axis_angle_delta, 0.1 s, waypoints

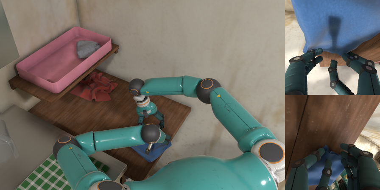R 515 -44 848, -21 -29 -93, -27 -90 34, 40, tips 0 -29 146, 12 28 147, -12 28 146. L 465 -46 849, 53 -34 -78, 65 75 12, 49, tips 0 34 145, 12 -33 147, -12 -33 147. Base. Camera -289 255 1848, 70 -21 -68, -27 -96 2

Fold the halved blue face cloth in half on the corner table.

right position: 0.1 -0.1 -0.1; rotation: 0.21 -0.95 -0.22 0.1; gripper: 4.1; thumb: 0.0 -0.1 0.0; index: 0.0 0.0 0.0; middle: 0.0 0.0 0.0
left position: 0.3 0.3 -0.7; rotation: -0.75 0.66 0.04 10.4; gripper: 5.1; thumb: 0.0 0.0 0.0; index: 0.0 -0.2 0.1; middle: 0.0 0.0 0.0
base: 0.0 0.1 0.0
